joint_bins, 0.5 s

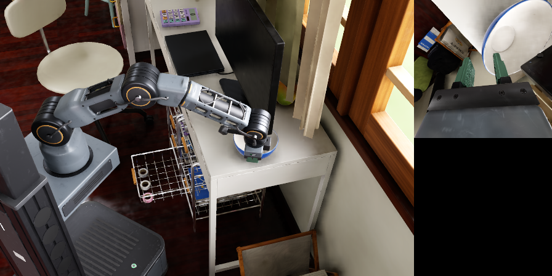R joints 65 54 63 20 64 -4, 366 -511 843, 28 12 -95, 89 33 30, 39. Torso joints 423. Camera -553 -879 1911, 60 35 -71, 50 -86 0

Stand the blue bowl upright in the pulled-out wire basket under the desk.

125 136 128 130 119 128 107 128
